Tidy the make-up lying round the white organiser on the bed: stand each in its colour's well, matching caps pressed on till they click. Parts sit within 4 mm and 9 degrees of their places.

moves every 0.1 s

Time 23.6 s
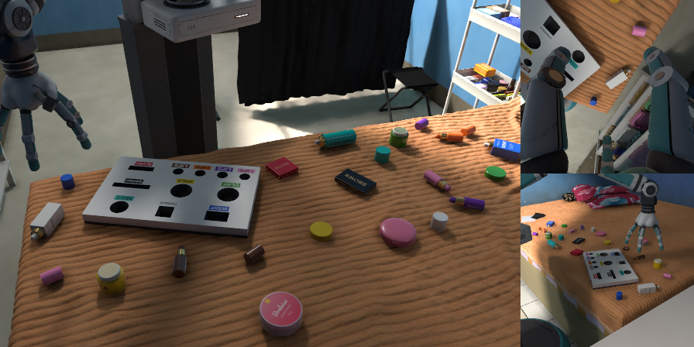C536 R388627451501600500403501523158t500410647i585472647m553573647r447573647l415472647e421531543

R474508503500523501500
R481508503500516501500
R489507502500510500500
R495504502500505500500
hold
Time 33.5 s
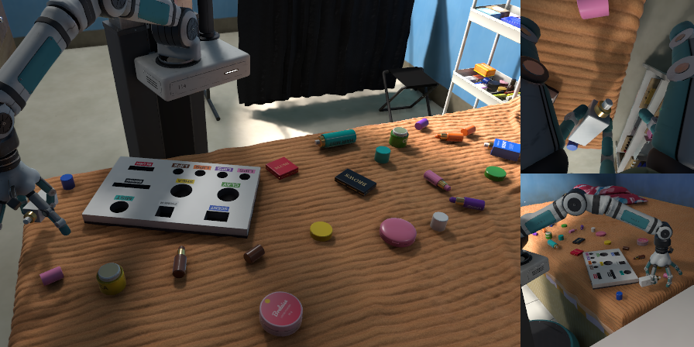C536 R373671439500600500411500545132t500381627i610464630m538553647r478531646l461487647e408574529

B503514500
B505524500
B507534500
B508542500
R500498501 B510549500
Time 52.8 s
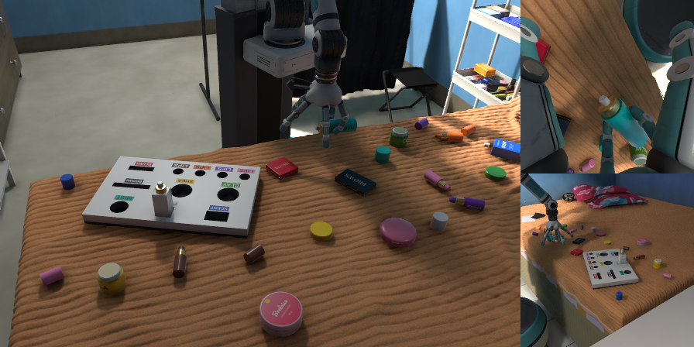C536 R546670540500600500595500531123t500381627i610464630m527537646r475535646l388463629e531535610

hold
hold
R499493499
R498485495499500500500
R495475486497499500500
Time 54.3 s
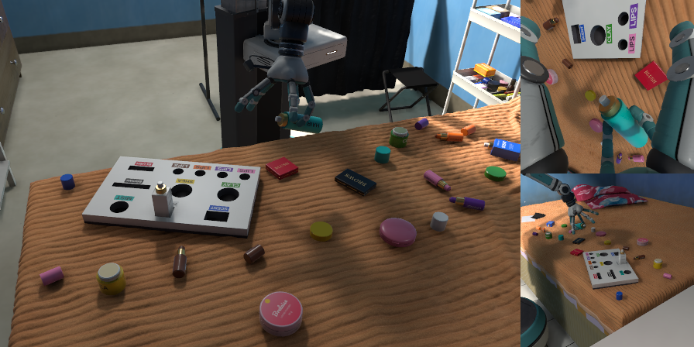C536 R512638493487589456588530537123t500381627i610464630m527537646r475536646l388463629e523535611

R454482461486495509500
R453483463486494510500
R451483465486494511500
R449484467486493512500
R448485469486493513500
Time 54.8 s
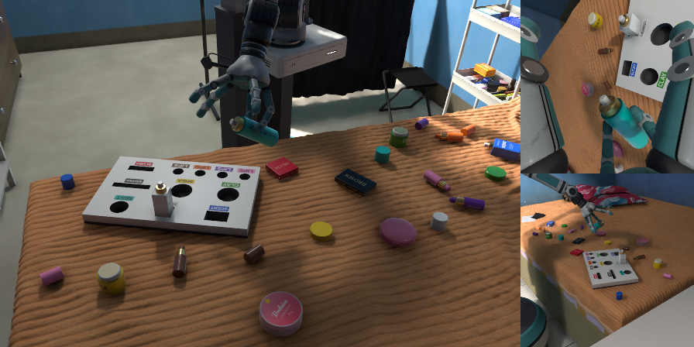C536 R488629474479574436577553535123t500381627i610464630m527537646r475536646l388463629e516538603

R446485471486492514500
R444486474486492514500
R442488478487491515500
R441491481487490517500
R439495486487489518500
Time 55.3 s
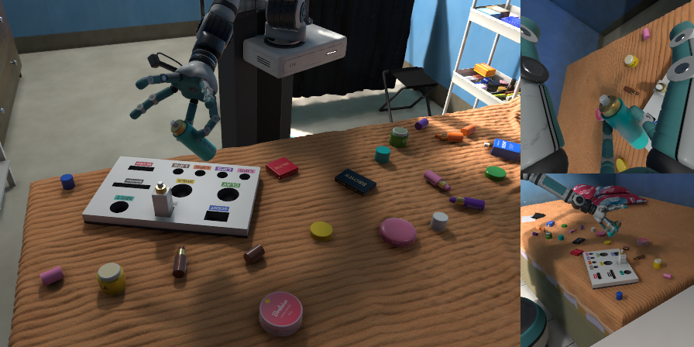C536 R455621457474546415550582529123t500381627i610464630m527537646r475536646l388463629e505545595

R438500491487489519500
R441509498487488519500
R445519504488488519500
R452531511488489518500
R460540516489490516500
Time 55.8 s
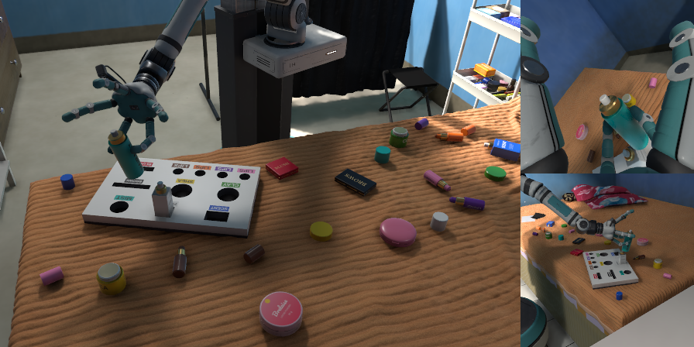C536 R424628456483518403512598516124t500381627i610464630m527538646r475536646l388463629e484561587

R473544516492494511500
R486541513495497507500
R496530508497499504500
R499519505
R500508502
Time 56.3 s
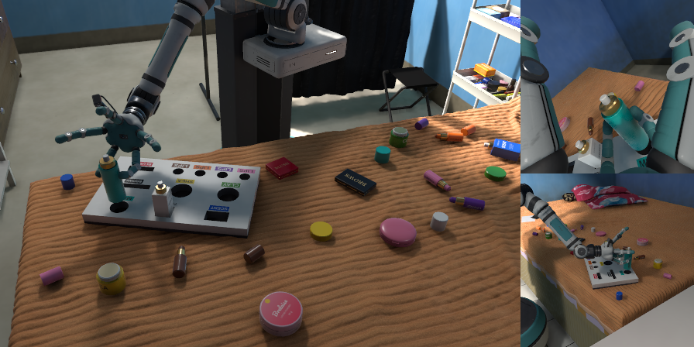C536 R416647462487507401499600507124t500381627i610464630m527538646r475536646l388463629e474575583

hold
hold
hold
hold
hold
R502498501
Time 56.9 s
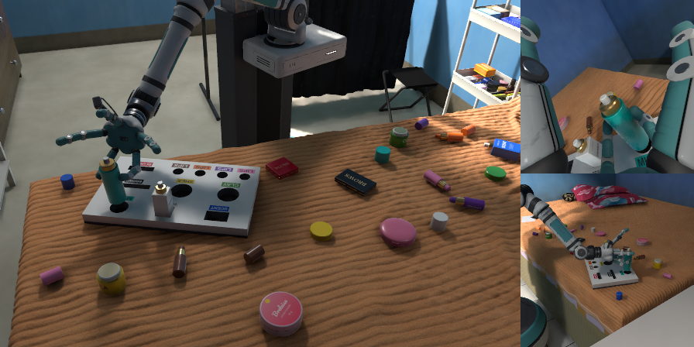C536 R416648462487508401499600508124t500381627i610464630m527538646r475536646l388463629e473576583

hold
hold
hold
R500502498501500500500
R500506496503500500500
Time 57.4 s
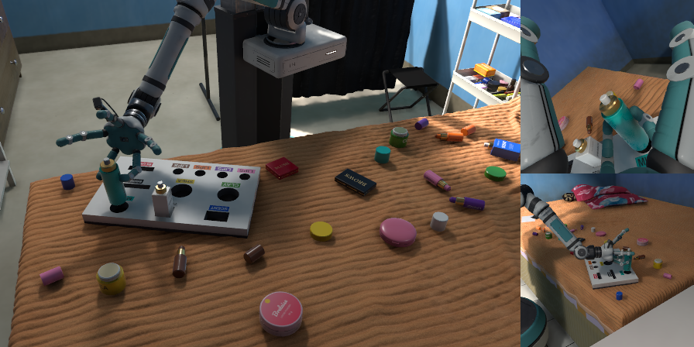C536 R416649461487509401499600509124t500381627i610464630m527538646r475536646l388463629e473576583

R501508496
R501507497502500500500
R501506499
R501503501
R500502500
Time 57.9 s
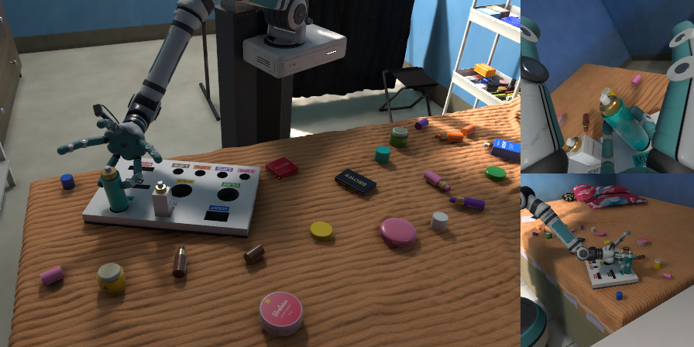C536 R417653460487512402499599512124t500381627i610464630m527538646r475536646l388463629e473578581

hold
R500500500499500500500
R501499501498500500500
R501501503497500501500
R501502505495500501500
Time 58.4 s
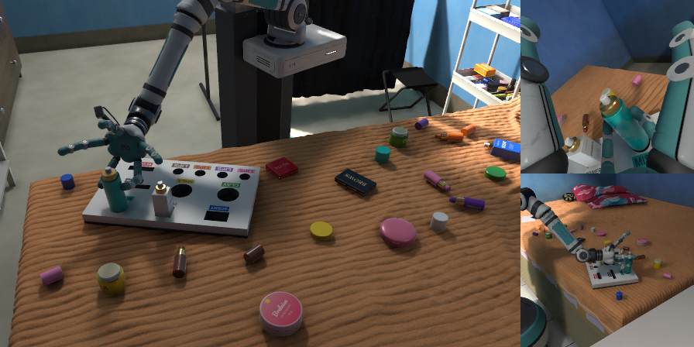C536 R417654460487508401499600508124t500381627i610464630m527538646r475536646l388463629e473580581

R501502506494500501500
R501502506494500501500
R501501505496500500500
R501502504498500500500
R501504503
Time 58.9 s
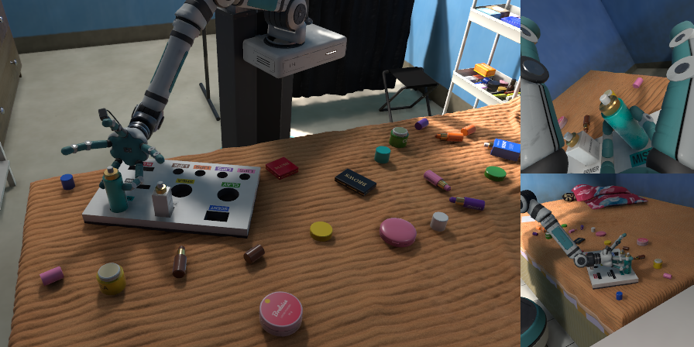C536 R417655463487501401498600501124t500381627i610464630m527538646r475536646l388463629e471582580

R500506502
R500506501
R501505500
hold
hold
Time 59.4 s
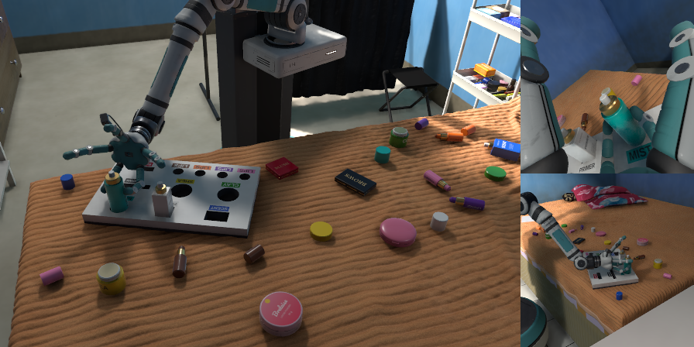C536 R417658463487501401498600501124t500381627i610464630m527538646r475536646l388463629e471585579

R500499501
hold
hold
hold
Rm509513500r491513501
Rm510514501r490514501
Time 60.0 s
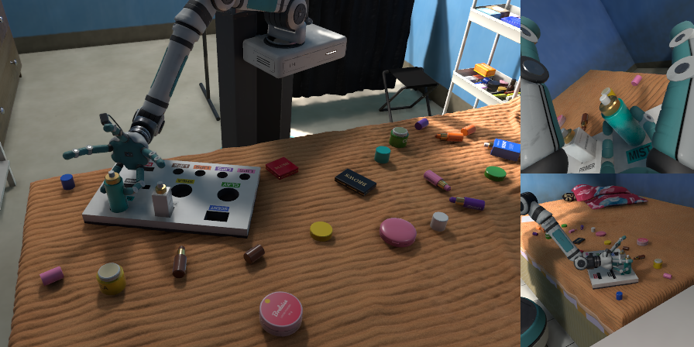C536 R417658463487501401498600501130t500381627i610464630m530542647r472540647l388463629e471585579

Rm511515501r489515501
Rm507509499r491511499
Rm501500499r497502499
Rm498496499r500498499
Rm497495500r502496500
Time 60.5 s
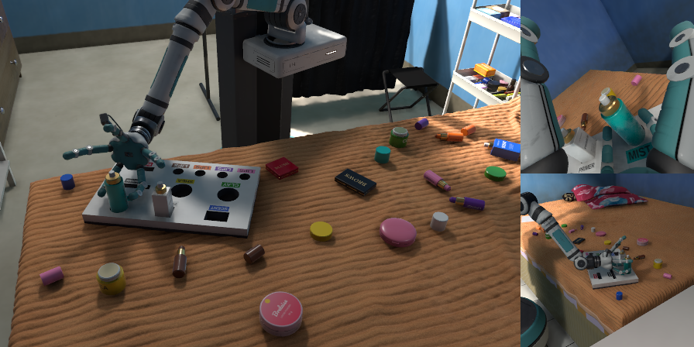C536 R417658463487501401498600501146t500381627i610464630m537550646r464550646l388463629e471585579

hold
hold
R501496506
R502492512
R502486517
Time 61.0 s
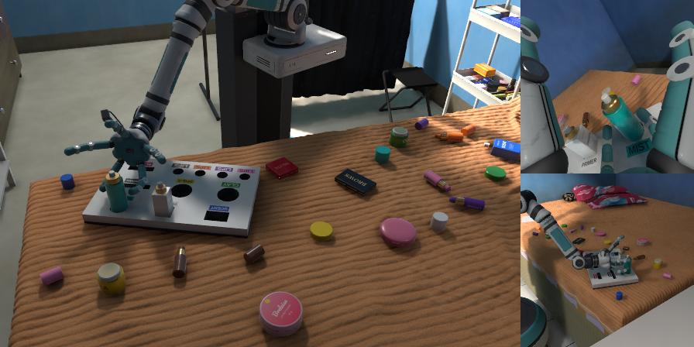C536 R417657465487501401498600501143t500381627i610464630m535548647r465548647l388463629e471582581

R502480520
R501469519500499499500
R503458516501499498500
R514451510503500495500
R528449503505500493500
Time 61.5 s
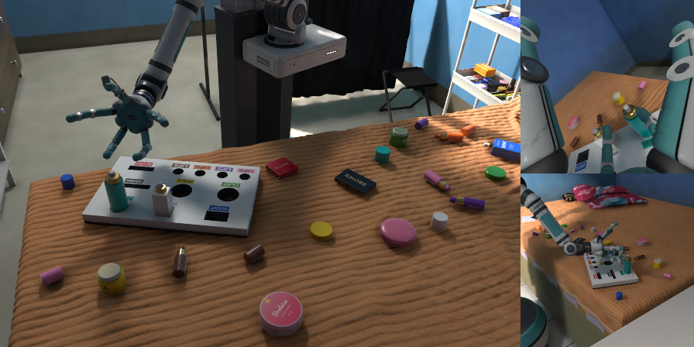C536 R422636474487504401504600504143t500381627i610464630m535548647r465548647l388463629e476565590

R541454494506500491500
R548463487508501489500
R553473482509501488500
R556479482508501488500
R558484483508502488500
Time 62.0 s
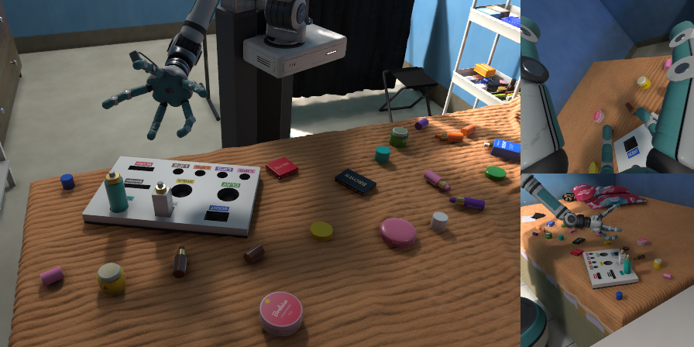C536 R449620466488521403525595518143t500381627i610464630m535548647r465548647l388463629e496547597

R560487484509502488500
R561490487509502488500
R561492489509503489500
R561495492509503489500
R562496494509502489500
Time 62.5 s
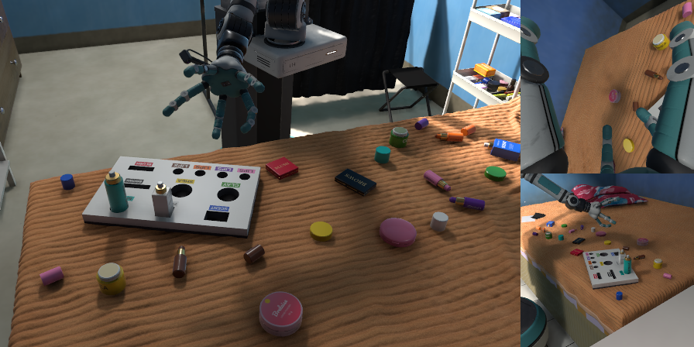C536 R483617459490540409547583531143t500381627i610464630m535548647r465548647l388463629e511540601

R562498497509502490500
R563499500509502490500
R563501503509502490500
R562501506509502491500
R563502509510502492500
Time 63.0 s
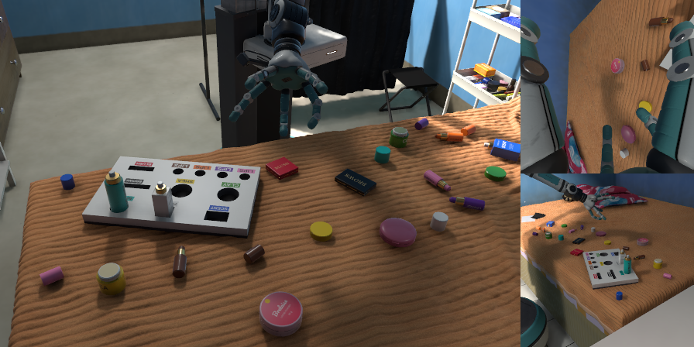C536 R517618460495557418562566542143t500381627i610464630m535548647r465548647l388463629e522538603

R563504512510502492500
R562504514510501492500
R560504515510501493500
R559504518510501494500
R559505520510501494500
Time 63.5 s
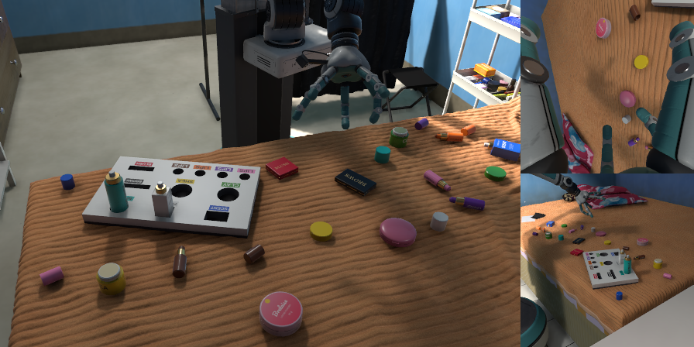C536 R551621468500572430571549550143t500381627i610464630m535548647r465548647l388463629e531538604

R558504522511501494500
R556505524511501495500
R555505526511501495500
R555506528511501496500
R554506529511500497500
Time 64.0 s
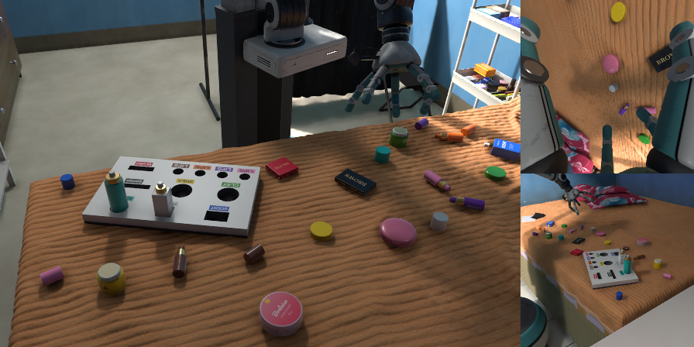C536 R583625483505584446576532557143t500381627i610464630m535548647r465548647l388463629e539539605

R552506531511500497500
R551506532511500497500
R551507533511500498500
R550507535511500499500
R548508536510500499500
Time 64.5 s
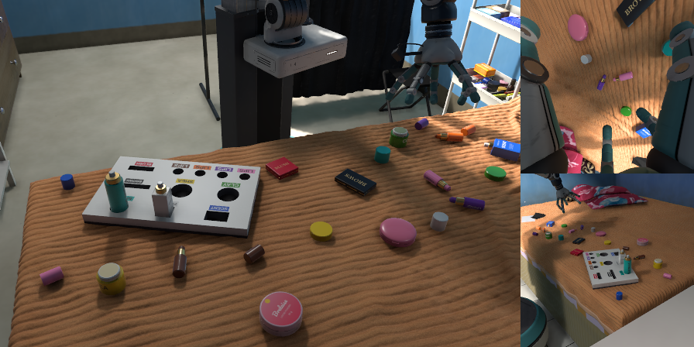C536 R611629501508593464577517561143t500381627i610464630m535548647r465548647l388463629e549542604

R547509537510499500500
R547511538511499500500
R546512538511499501500
R545514537510499501500
R545517537509499502500
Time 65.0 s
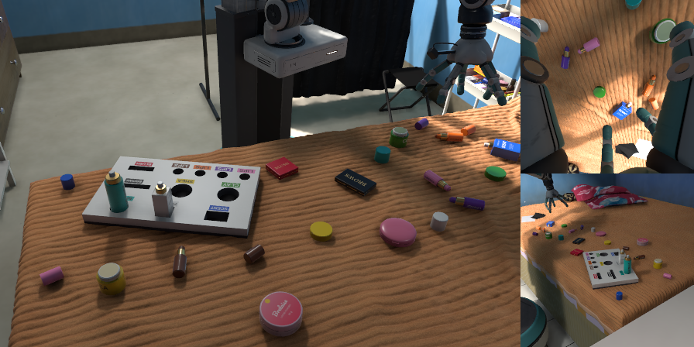C536 R638637523506598483576507564143t500381627i610464630m535548647r465548647l388463629e562548603

R544520536509499502500
R543526534509499502500
R541531530508498502500
R539538524507498502500
R535543517505499502500
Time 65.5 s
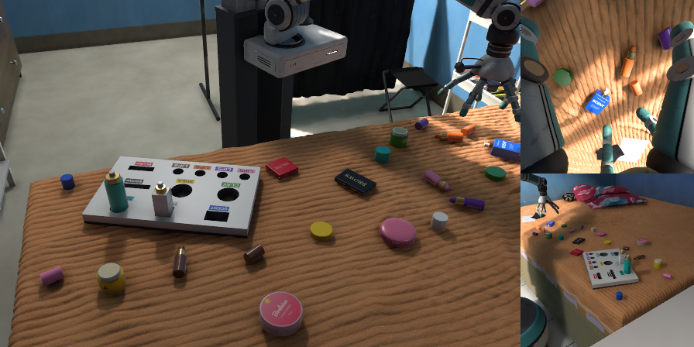C536 R661654539500600497574501567143t500381627i610464630m535548647r465548647l388463629e580563600

R527543509503500501500
R519538502502500500500
R510527498
R505516498
R501506499
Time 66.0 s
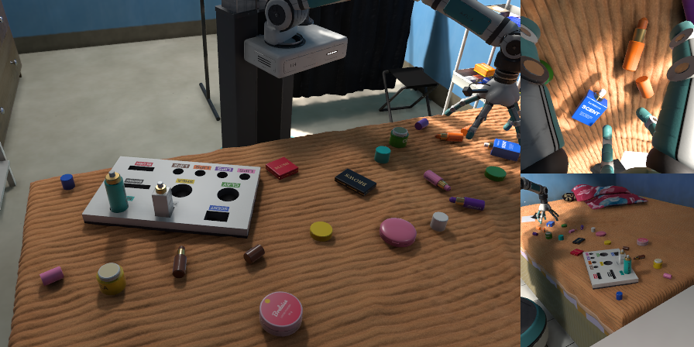C536 R669670540499600500574501567143t500381627i610464630m535548647r465548647l388463629e589579597

hold
hold
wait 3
R498498500
R497499500
hold
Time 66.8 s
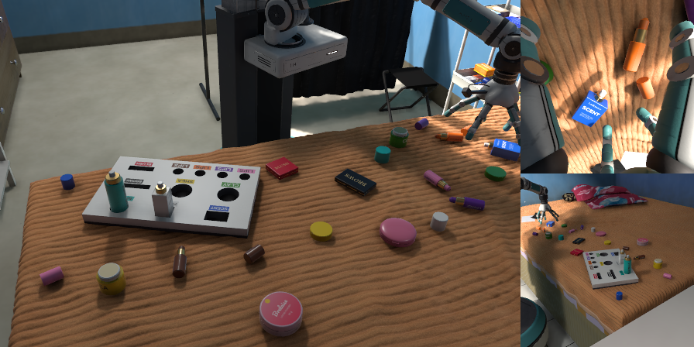C536 R669671540500600500574500567143t500381627i610464630m535548647r465548647l388463629e589579597

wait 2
Rm507510500r495506500l504502503
Rm511515498l516506512
Rm511515498
Rm511515496l517505511
Rm511515495l517505509
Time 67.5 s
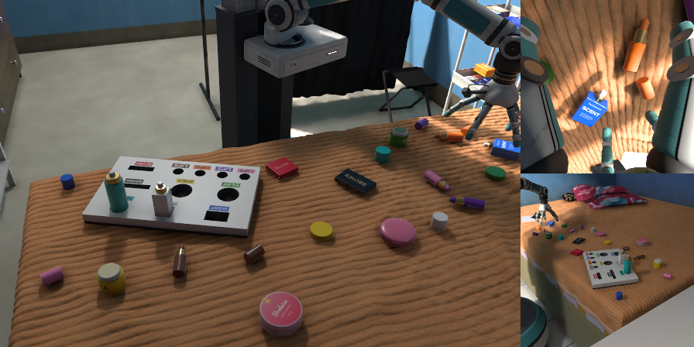C536 R669671540500600500574500567158t500381627i610464630m546564645r460554647l403469641e589579597

Rm511515494r500501500l514504506
Rm510514493l511504504
Rm508511494l508503502
Rm506509495l507503501
Rm505506497l507502501
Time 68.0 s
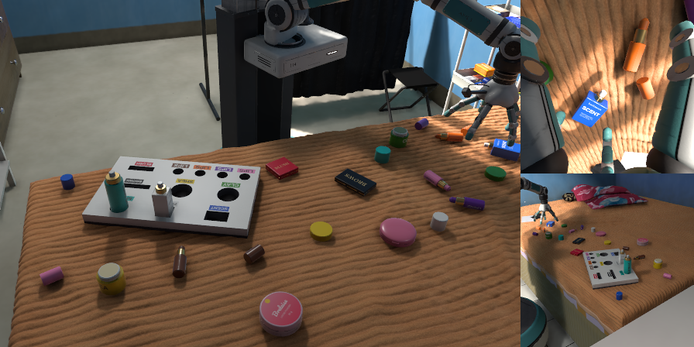C536 R669671540500600500574500567158t500381627i610464630m560583637r461554647l420474647e589579597

Rm504505497l507502501
Rm504505497l507502500
Rm503505497l506502500
R499502500m503505497l505502500
R499508500m503504497l506502499
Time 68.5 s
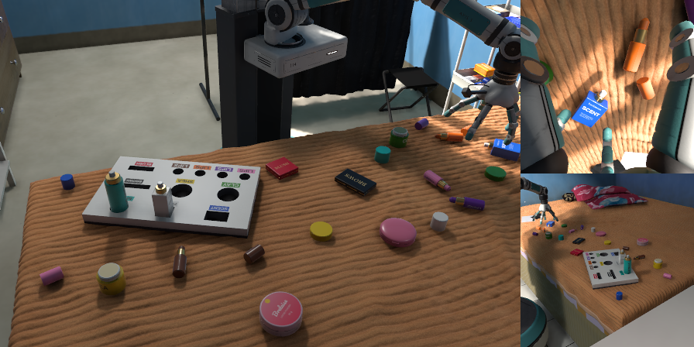C536 R669671540500600500574500567158t500381627i610464630m566591632r461554647l430477648e589579597

R499515500500499499500m503504497
R499520500l504501499
R498518500
R499514500500500500500
R499510500
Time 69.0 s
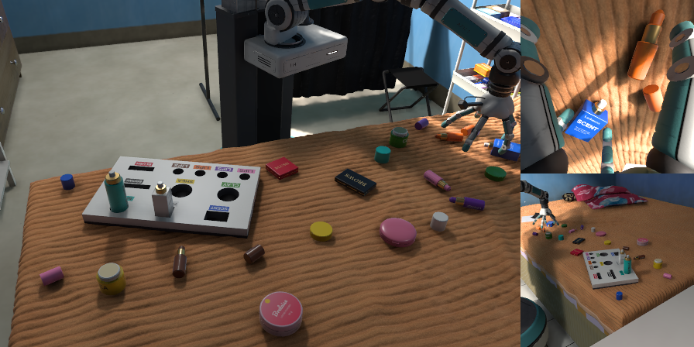C536 R669681540500600500574500568158t500381627i610464630m569595629r461554647l436479647e590583595

R499507501
R499503500
R499500500
hold
hold
Rr507490500l510503500
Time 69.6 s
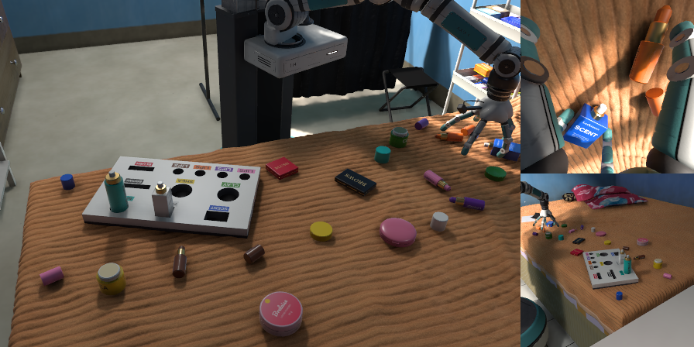C536 R669683540500600500574500568158t500381627i610464630m569595629r461554647l436479647e591584595

Rr509487500l516505500
hold
hold
Rr504494499l510504499
Rr504491499l511507499
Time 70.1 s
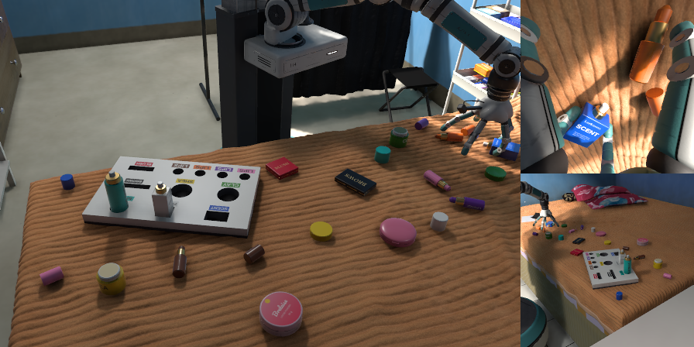C536 R669683540500600500574500568158t500381627i610464630m569595629r470544647l450482647e591584595

Rr504489498l512509498
Rr502486498l510511498
Rr500484498l506512498
Rr497483498l502514498
hold
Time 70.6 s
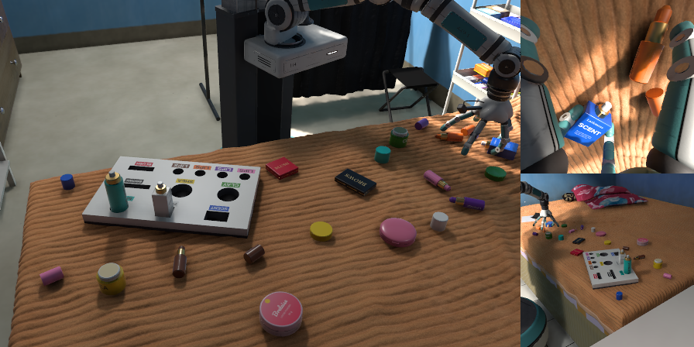C536 R669683540500600500574500568158t500381627i610464630m569595629r473543646l455482647e591584595

hold
R499493500
R499487500
R499479501
R499473501
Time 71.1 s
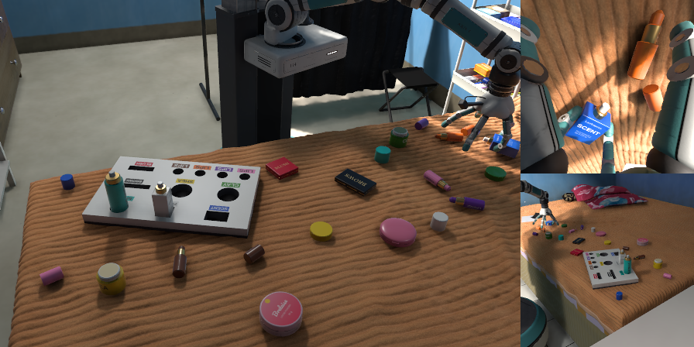C536 R669678540500600500574500568158t500381627i610464630m569595629r473542647l452483647e590582596

R499475500
R499481500
R498490500
hold
R499498500
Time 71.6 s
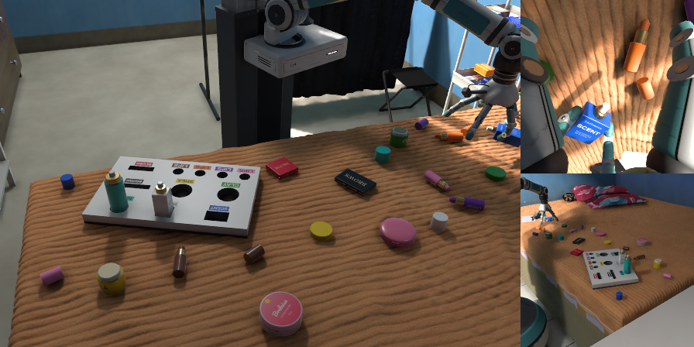C536 R668671540500600500574500568158t500381627i610464630m569595629r473542647l451483646e589579597

hold
R499498500
R497495496500502499500
R495491491499505498500
R491490480497512496500
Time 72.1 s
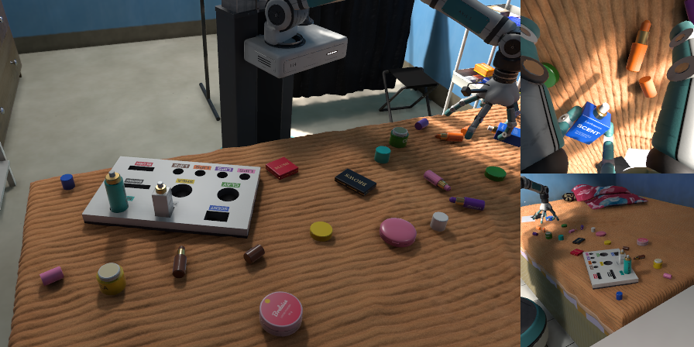C536 R667668537502600499578499563158t500381627i610464630m569595629r473542647l451483647e588578596

R486492469496518495500
R481495460495523494500
R478496455495526492500
R475497454495527491500
R472498455495527491500
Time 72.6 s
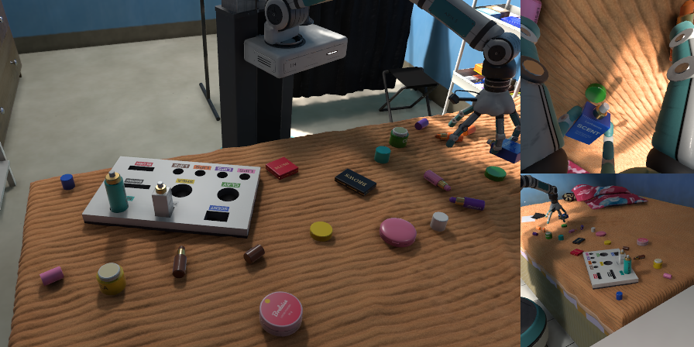C536 R657667513512598487597491522158t500381627i610464630m569595629r473542647l451483647e580574590

R470499456495527491500
R469498456495527491500
R468498457495527490500
R466499459495527490500
R464498460495526489500
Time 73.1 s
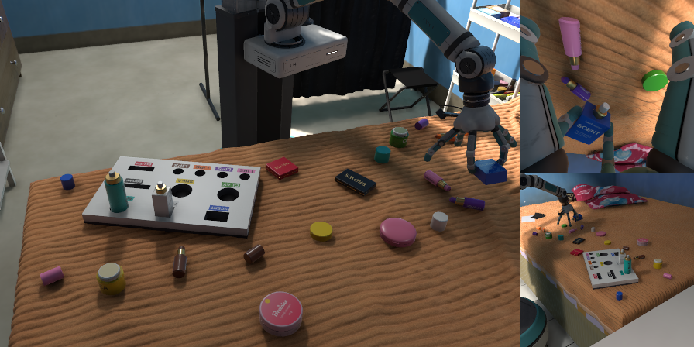C536 R639667489519594471592473472158t500381627i610464630m569595629r473542647l451483647e570571583

R463498461495526488500
R461497463496526488500
R459497464496526488500
R457497465495525487500
R456496467495525487500
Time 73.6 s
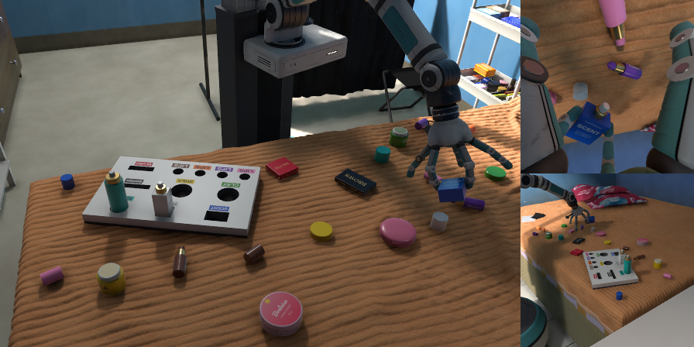C536 R617666468522586454560451437158t500381627i610464630m569595629r473542647l451483647e560568579

R455495469496525486500
R454496471496524485500
R452496473495523485500
R451495474495523485500
R450494476495523484500
